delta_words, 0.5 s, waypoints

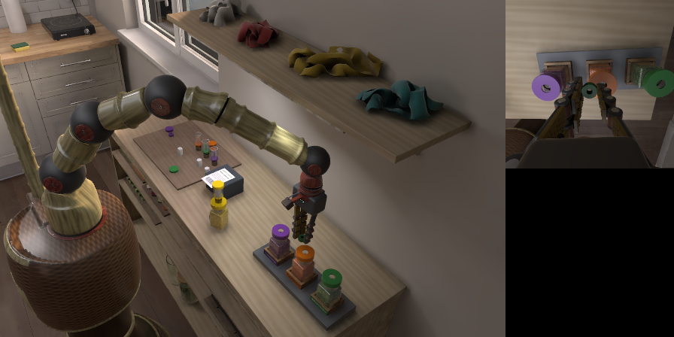R 177 921 898, -1 100 1, 60 1 -80, 23. Base. Camera 1112, 1 60 80, 100 -2 0

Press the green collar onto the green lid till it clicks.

R right 61 near 94 tipaway 0 close 11 B500500500
